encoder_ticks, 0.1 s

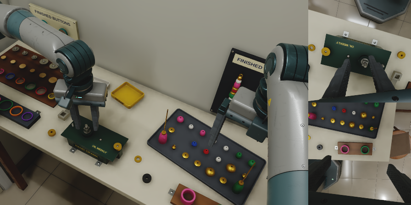R joints 143 58 -115 86 -64 113 -153, 523 -474 292, 0 0 -100, 0 -100 0, 128. L joints 108 11 -84 106 109 -94 -53, 470 -52 123, 0 0 -100, -51 86 0, 42. Torso joints 559. Camera 136 -456 822, 57 32 -76, 55 -83 7
3675,2703,740,3023,1315,3332,309,128,3272,2168,1098,3251,3292,974,1449,42,559

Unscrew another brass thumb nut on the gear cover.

3675,2703,740,3023,1316,3332,309,128,3237,2103,1134,3173,3257,934,1052,42,560
